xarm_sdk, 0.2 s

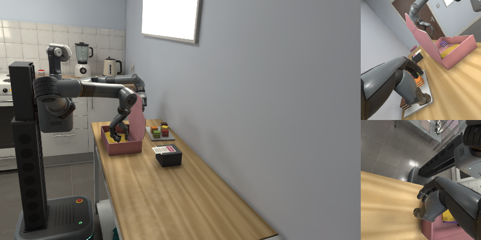R 359 -378 946, 37 -7 -93, -83 42 -36, 26, tips 17 25 123, 25 68 124, 6 68 124, -15 69 121. L 577 131 937, -2 -30 -95, 5 95 -30, 58, tips 17 -10 124, 27 -84 125, 6 -84 125, -13 -40 67. Base. Camera 138 -1598 1478, 38 87 -32, 92 -37 9
right.set_servo_cartesian([358.7, -377.8, 945.5, -158.6, 5.5, -115.0])
right.set_gripper_position(234)
right.move_thumb(16.8, 25.3, 123.5)
right.move_index(25.4, 68.0, 124.3)
right.move_middle(5.6, 68.4, 124.4)
right.move_ring(-14.5, 68.6, 120.8)
left.set_servo_cartesian([577.2, 130.6, 936.8, -162.3, 0.0, 177.0])
left.set_gripper_position(509)
left.move_thumb(16.5, -9.8, 123.8)
left.move_index(26.9, -83.7, 124.6)
left.move_middle(5.6, -84.0, 124.6)
left.move_ring(-13.1, -40.4, 66.9)
base.move(0.0, 0.0, 0.0)

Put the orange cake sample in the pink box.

right.set_servo_cartesian([358.5, -378.0, 945.4, -158.7, 5.5, -115.0])
right.set_gripper_position(231)
right.move_thumb(17.0, 24.9, 123.5)
right.move_index(25.5, 68.0, 124.3)
right.move_middle(5.6, 67.7, 124.4)
right.move_ring(-14.6, 68.5, 120.8)
left.set_servo_cartesian([606.4, 93.4, 923.7, -162.6, 0.4, 177.0])
left.set_gripper_position(508)
left.move_thumb(16.6, -10.0, 123.7)
left.move_index(26.7, -83.1, 124.6)
left.move_middle(5.6, -83.4, 124.6)
left.move_ring(-13.1, -40.3, 67.2)
base.move(0.1, 0.0, 0.0)
